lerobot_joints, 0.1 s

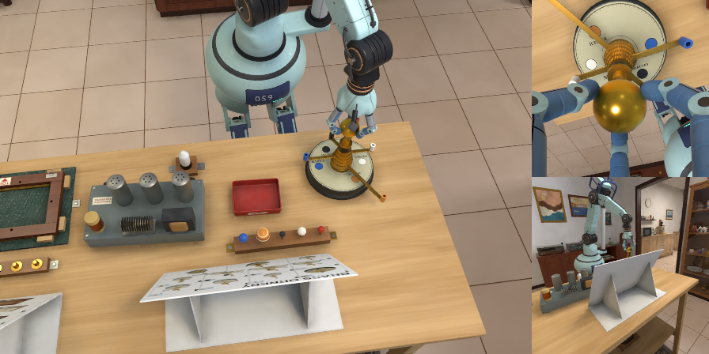R joints -17 8 113 -3 51 166, 388 118 207, 0 0 -100, -84 -54 0, 44, tips 0 -30 146, 25 15 145, -27 14 146. Torso joints 257. Base. Camera 1021 -271 1128, -51 14 -85, 26 96 0
{"j1.pos": -16.8, "j2.pos": 8.3, "j3.pos": 112.6, "j4.pos": -3.1, "j5.pos": 50.8, "j6.pos": 165.5, "grip.pos": 31, "thumb_x.pos": 0.0, "thumb_y.pos": -30.3, "thumb_z.pos": 145.8, "index_x.pos": 25.1, "index_y.pos": 15.4, "index_z.pos": 145.5, "middle_x.pos": -26.9, "middle_y.pos": 14.2, "middle_z.pos": 145.8, "t1.pos": 256.8, "forward.pos": 0.0, "left.pos": 0.0, "turn_left.pos": 0.0}

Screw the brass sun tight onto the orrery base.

{"j1.pos": -16.6, "j2.pos": 8.2, "j3.pos": 112.5, "j4.pos": -3.0, "j5.pos": 51.0, "j6.pos": 166.4, "grip.pos": 21, "thumb_x.pos": 0.0, "thumb_y.pos": -22.8, "thumb_z.pos": 143.3, "index_x.pos": 15.6, "index_y.pos": 9.9, "index_z.pos": 142.0, "middle_x.pos": -16.9, "middle_y.pos": 9.7, "middle_z.pos": 142.3, "t1.pos": 256.8, "forward.pos": 0.0, "left.pos": 0.0, "turn_left.pos": 0.0}
